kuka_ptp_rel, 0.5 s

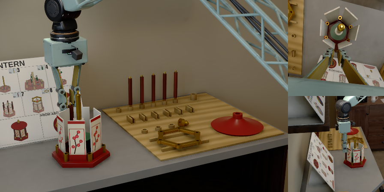R joints -27 46 70 0 63 -157, 866 430 134, 0 0 -100, -7 100 0, 14. Torso joints 13. Camera -580 852 675, 86 -41 -31, -44 -90 0

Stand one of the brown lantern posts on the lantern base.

PTP_REL {A1 0.00, A2 0.20, A3 0.14, A4 -0.01, A5 -0.30, A6 -0.25}
GRIP(0.0)
